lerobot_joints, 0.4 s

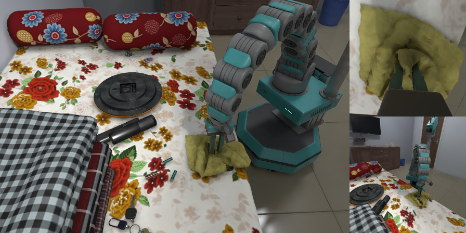R joints -19 14 0 16 0 26 131, 630 198 33, -1 0 -100, -93 38 0, 15. Torso joints 211. Camera 1035 641 771, -34 -62 -70, -87 49 -1
{"j1.pos": -18.9, "j2.pos": 13.8, "j3.pos": 0.1, "j4.pos": 15.5, "j5.pos": -0.1, "j6.pos": 25.5, "j7.pos": 130.8, "grip.pos": 19, "t1.pos": 210.9}

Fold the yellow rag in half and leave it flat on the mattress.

{"j1.pos": -18.8, "j2.pos": 13.7, "j3.pos": 0.1, "j4.pos": 15.4, "j5.pos": 0.0, "j6.pos": 25.9, "j7.pos": 130.8, "grip.pos": 31, "t1.pos": 210.9}
